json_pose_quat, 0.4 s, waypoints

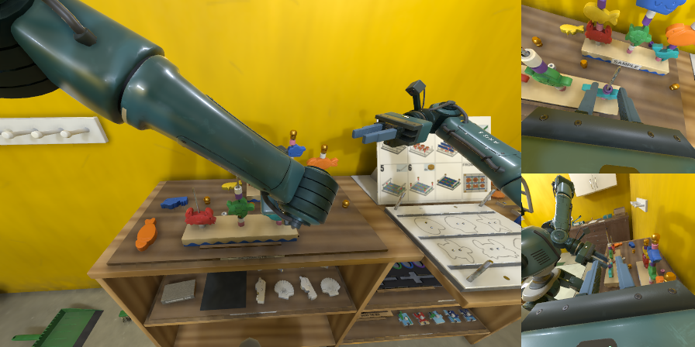R 511 -271 272, -14 98 -15, 99 15 0, 27. L 445 -73 129, 73 0 -68, 1 -100 1, 35. Base. Camera 119 -5 410, 86 -4 -52, -5 -100 0
{"right": {"position": [0.511, -0.271, 0.272], "rotation": [0.493, -0.495, -0.575, -0.426], "gripper": 0.027}, "left": {"position": [0.445, -0.073, 0.129], "rotation": [0.001, 0.917, 0.005, 0.399], "gripper": 0.035}, "base": [0.000, 0.000, 0.000]}

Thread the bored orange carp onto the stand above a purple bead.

{"right": {"position": [0.510, -0.270, 0.272], "rotation": [0.491, -0.497, -0.575, -0.426]}, "left": {"position": [0.432, -0.071, 0.202], "rotation": [0.046, 0.924, 0.066, 0.375], "gripper": 0.089}}
